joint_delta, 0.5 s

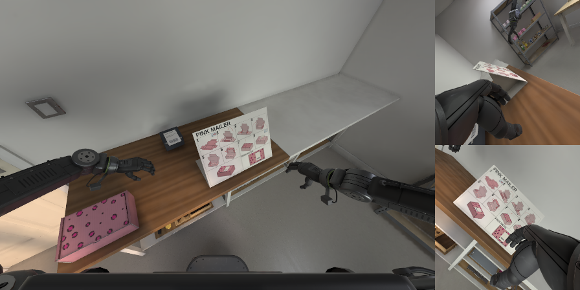R joints -11 92 -24 124 44 -15 32, 411 -311 1043, 15 8 -99, 86 49 17, 62, tips 12 2 104, 18 77 105, 4 76 105, -11 77 102, -23 78 91. L joints 43 78 -69 99 132 -43 -80, 432 301 1028, 6 -21 -98, -36 91 -22, 47, tips 13 -10 104, 18 -69 105, 3 -70 105, -10 -70 102, -23 -70 92. Torso joints 902. Base. Head 0 49. Camera 131 0 1569, 66 0 -75, 0 -100 0

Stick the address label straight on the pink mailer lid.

R500500500500501500499501t500500499m500499501r500500500l500499500 L419432555456595729461498t500500500i500501500m500502500r500501500l500500500 B500500500
